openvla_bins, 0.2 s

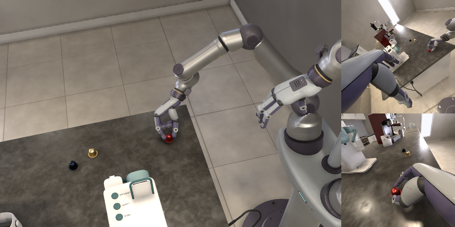R -10 85 1580, 16 98 9, -99 16 -3, 5, tips 16 30 137, 24 68 138, 5 35 95, -11 30 85. L 317 -1 1128, 4 65 76, 99 -13 6, 106, tips 17 12 136, 28 -115 137, 6 -116 138, -18 -116 134. Camera 1291, -4 -65 -76

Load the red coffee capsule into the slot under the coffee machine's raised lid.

127 123 112 128 128 128 8 128 128 128 128 128 128 128 128 128 128 128 128 128 128 128 128 128 128 255 128 128 128 128 128 128 128 128 128 128 128 128
